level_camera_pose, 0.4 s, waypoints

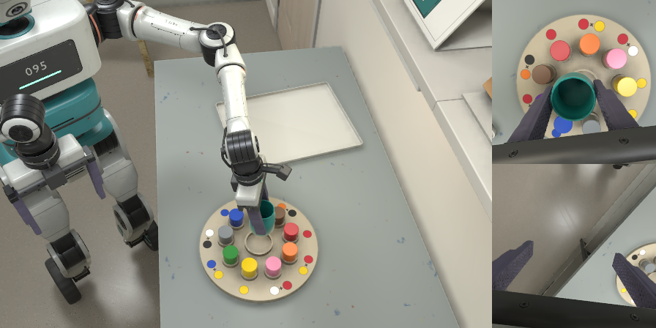R -352 809 539, 0 100 0, 79 0 62, 128. L 48 1001 643, 20 98 -3, -18 0 -98, 63. Camera 1123, 0 78 63, 100 -1 0
R412702385500600500579500562128 L512750411520598497482500402063

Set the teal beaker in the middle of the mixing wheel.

L510759407521598496482500402058
